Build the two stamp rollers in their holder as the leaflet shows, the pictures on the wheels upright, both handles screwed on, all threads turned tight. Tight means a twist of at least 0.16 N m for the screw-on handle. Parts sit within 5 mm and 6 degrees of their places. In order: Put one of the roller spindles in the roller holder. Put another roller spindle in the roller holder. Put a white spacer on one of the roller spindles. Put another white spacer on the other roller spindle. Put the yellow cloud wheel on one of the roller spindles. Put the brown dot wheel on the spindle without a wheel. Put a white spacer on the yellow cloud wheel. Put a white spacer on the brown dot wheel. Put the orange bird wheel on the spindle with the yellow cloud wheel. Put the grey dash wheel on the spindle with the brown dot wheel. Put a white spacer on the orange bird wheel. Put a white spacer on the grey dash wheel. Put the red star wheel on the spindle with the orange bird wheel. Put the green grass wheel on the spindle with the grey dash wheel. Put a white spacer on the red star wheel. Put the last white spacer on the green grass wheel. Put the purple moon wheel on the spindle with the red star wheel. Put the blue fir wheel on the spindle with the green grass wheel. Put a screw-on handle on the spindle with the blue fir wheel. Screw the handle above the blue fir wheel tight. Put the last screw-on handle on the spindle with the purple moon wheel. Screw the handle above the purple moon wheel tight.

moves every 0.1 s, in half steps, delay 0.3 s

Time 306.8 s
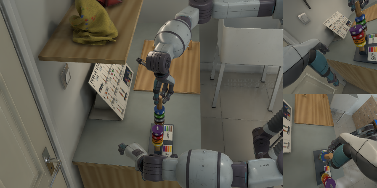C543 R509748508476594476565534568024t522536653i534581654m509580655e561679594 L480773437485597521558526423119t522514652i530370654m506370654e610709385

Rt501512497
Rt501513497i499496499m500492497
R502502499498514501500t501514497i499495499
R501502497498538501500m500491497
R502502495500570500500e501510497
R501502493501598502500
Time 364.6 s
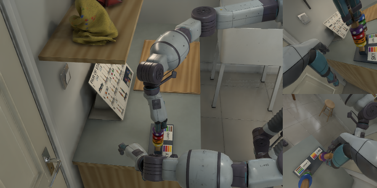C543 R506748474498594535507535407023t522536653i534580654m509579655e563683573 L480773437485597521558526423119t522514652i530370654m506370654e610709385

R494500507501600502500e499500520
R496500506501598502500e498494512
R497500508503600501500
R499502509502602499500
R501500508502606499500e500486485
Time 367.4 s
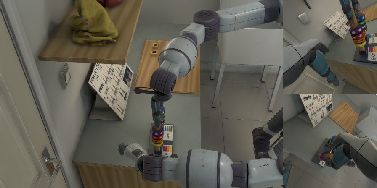C543 R506748476499594466504534594027t521534653i534582655m509581655e564684564 L480773437485597521558526423119t522514652i530370654m506370654e610709385

hold
hold
R500502500500488500500
R498502501500466500500e497488514
R496502500500436500500
R491498499500406500500
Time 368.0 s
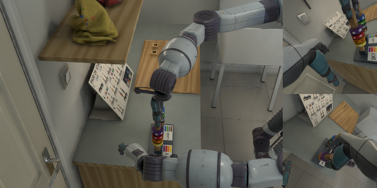C543 R506748476499594466504534594037t521529653i534587655m509587655e564685564 L480773437485597521558526423119t522514652i530370654m506370654e610709385

R492500497500386500500e491480547
R491498495498380501500
R493498494497382499500e492482549
R497500493497384499500e494492544
R497498493498386501500e496496538
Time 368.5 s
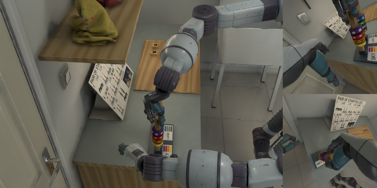C543 R505748475522594475440533573037t521529653i534586655m509587655e563681570 L480773437485597521558526423119t522514652i530370654m506370654e610709385

R499498492498388501500e498506531
R500500494498392501500e499510524
R501502493497396499500
R501498493497398499500
R504500494497400499500e500520500
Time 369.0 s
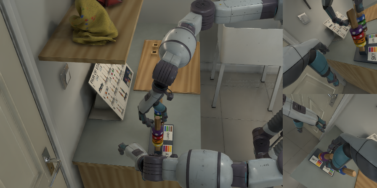C543 R505748475534594506407534489037t521529653i534586655m509587655e562679579 L480773437485597521558526423119t522514652i530370654m506370654e610709385

R506500493497400499500
R505498496497402499500
R506500498499400498500e505518474
R506502500499400498500
R507500497499398498500
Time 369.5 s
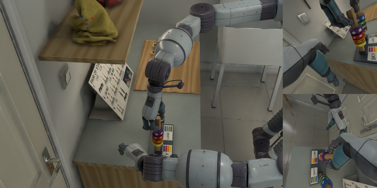C543 R506748474517594530451534420037t521529653i534586655m509587655e562683580 L480773437485597521558526423119t522514652i530370654m506370654e610709385

R506500500500398500500e507506454
R507500501502396499500
R507498506502394499500
R509502505502390499500e510496446
R507500506502388499500e509488449
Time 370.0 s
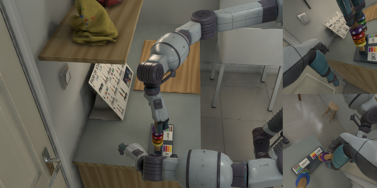C543 R506748474488594532532534411037t521529653i534586655m509587655e563687572 L480773437485597521558526423119t522514652i530370654m506370654e610709385

R503496507504386500500e508482451
R503500507504382500500e508486458
R499500509504382500500e507484469
R499498509503380501500e503480481
R498500510504392498500e503482492
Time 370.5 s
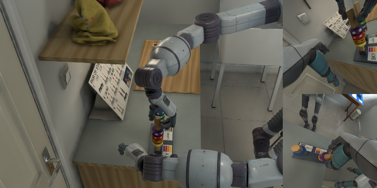C543 R506748475466594507591534478037t521529653i534586655m509587655e565686561 L480773437485597521558526423119t522514652i530370654m506370654e610709385

R497498508504414500500e499484498
R498500505503444501500
R499500503503472501500
hold
hold
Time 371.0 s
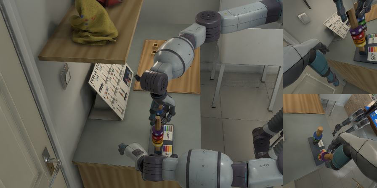C543 R506748475473594478574534558037t521529653i534586655m509587655e566682557 L480773437485597521558526423119t522514652i530370654m506370654e610709385

hold
R498500501500492500500t500504500i500496500m500496499
R498500501500484500500t500506500i500495500m500494499
R498500501500480500500i500495500
R498500501500482500500t500505500i500495500m500495500
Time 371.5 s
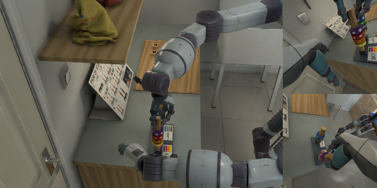C543 R506748475475594477569534564037t521529653i534586655m509587655e566682558 L480773437485597521558526423119t522514652i530370654m506370654e610709385

R500502500500488500500t500504500i500495500m500496500
R500502500t500499500i499494500m500496500
Rt500503499i499499499m500499499
R500500500500504500500t501509498i499498499m500498499
R502500499500522500500t501515496i499497498m500497498
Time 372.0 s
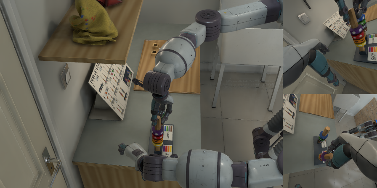C543 R506748475478594474560534573025t521534654i534579655m509580654e565681558 L480773437485597521558526423119t522514652i530370654m506370654e610709385

R501500497500548500500t501511498m500497499e503504492
R502500495498582501500i499495499m499495499
R502500490499608503500t501510498
R502502490500620500500t501512497i499494499m499493498e503516501
R501502491500622500500t501513496i499493498m500493497e499512513
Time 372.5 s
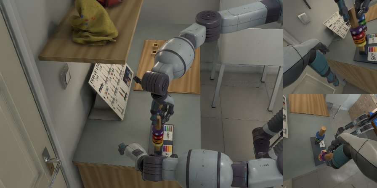C543 R506748475473594480574534558023t521536653i534579654m509581654e566682557 L480773437485597521558526423119t522514652i530370654m506370654e610709385

R499500492498622501500e493498529
R497500493498618501500e490492543
R493500494499616503500e486490551
R493502494496614502500e487498557
R494500496497610503500e488498561
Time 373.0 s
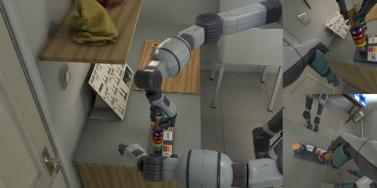C543 R507748474469594514587534464022t521536653i534578654m509580654e566685558 L480773437485597521558526423119t522514652i530370654m506370654e610709385

R491500499499604503500
R492500501498602501500
R492500501498600501500
R493500503499598503500
R493500505501598502500
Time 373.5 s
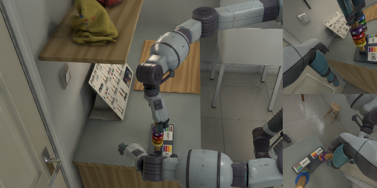C543 R506748474494594534519535408023t521536653i534578654m509580654e563683569 L480773437485597521558526423119t522514652i530370654m506370654e610709385

R493500505501598502500e496494532
R495500504501598502500e499522524
R496500506501600502500e502528514
R497500508501602502500
R498500510503604501500
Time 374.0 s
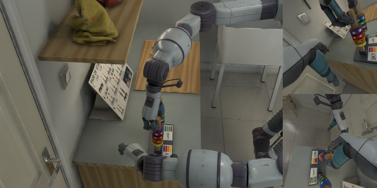C543 R505748474522594526442534426023t521536653i534578654m509580654e562681579 L480773437485597521558526423119t522514652i530370654m506370654e610709385

R501502508503604501500
R501500508502608499500e499492477
R503500507502612499500e500492470
R504500509504618498500e503500460
R507500506504620498500e506510452
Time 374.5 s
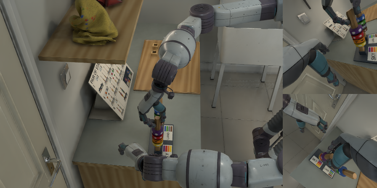C543 R505748475534594498406534501022t521536653i534578654m509580654e562685581 L480773437485597521558526423119t522514652i530370654m506370654e610709386

R509500505502622499500e508516447
R510500502502622499500e511520443
R510500502501610497500e509508449
R509500501501586497500e505486459
R504500500502554499500e502474473
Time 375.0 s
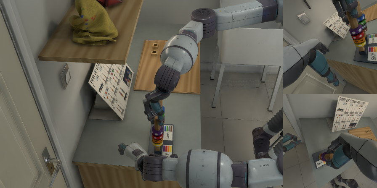C543 R505748476515594469454535582023t521536653i534578654m509580654e563686572 L480773437485597521558526423119t522514652i530370654m506370654e610709385

R502500499501524497500
hold
hold
hold
R500498500t501507499i500497500m500496499
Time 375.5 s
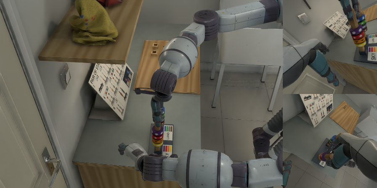C543 R506748476498594466504534594022t521536653i534578654m509580654e564684564 L480773437485597521558526423119t522514652i530370654m506370654e610709385

Rt499500500i500499500m500499500
Rt500499500i500501500m500501500
hold
Rt500499500i500501500m500502500
Ri500501500m500502500
Rt500495500i500506500m500505500
Rt501495500i499508500
Rt501496500i500506500
Ri500502500
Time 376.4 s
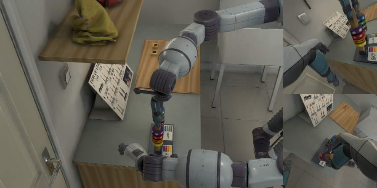C543 R506748476499594466504534594027t520534653i534580655m509582654e564684564 L480773437485597521558526423119t522514652i530370654m506370654e610709385

R500500500500488500500m500501500
R498500501500466500500
R496500500500436500500
R493500499500406500500e492478538
R492500497500388500500
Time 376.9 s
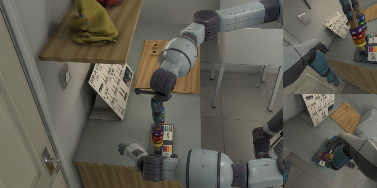C543 R506748475501594466498534594037t521529653i534587655m509586654e564684564 L480773437485597521558526423119t522514652i530370654m506370654e610709385

R492500497498380501500e492478549
R494500496498380501500
R495498493498382501500
R497500493498386501500e496500536
R499500492497390499500e496502532
